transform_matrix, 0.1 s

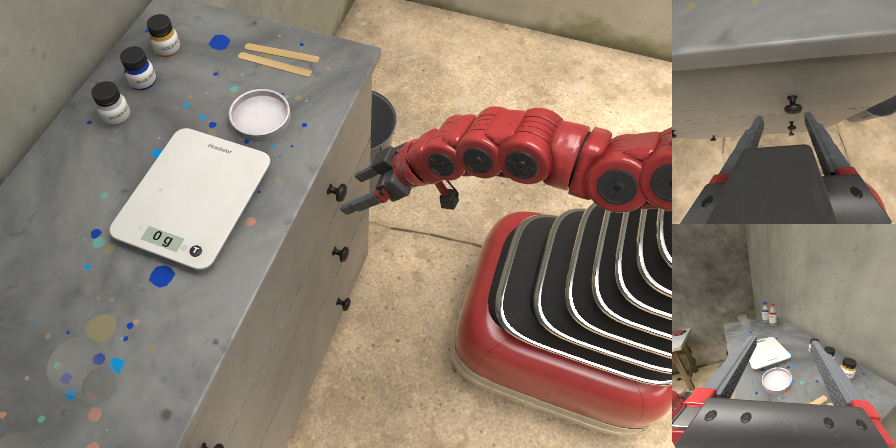R 624 66 425, 47 88 -7, 87 -48 -9, 80. L 491 227 118, 63 1 -78, 1 -100 0, 60. Camera 274 779 983, 22 -47 -85, -93 -37 -3
right matrix: 0.117 0.873 0.473 0.624 0.018 -0.478 0.878 0.066 0.993 -0.094 -0.072 0.425; gripper: 0.080
left matrix: 0.779 0.012 0.627 0.491 0.010 -1.000 0.006 0.227 0.627 0.002 -0.779 0.118; gripper: 0.060

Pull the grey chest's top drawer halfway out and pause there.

right matrix: 0.116 0.874 0.473 0.624 0.018 -0.478 0.878 0.066 0.993 -0.093 -0.071 0.425
left matrix: 0.745 0.003 0.667 0.494 0.004 -1.000 0.000 0.207 0.667 0.002 -0.745 0.108
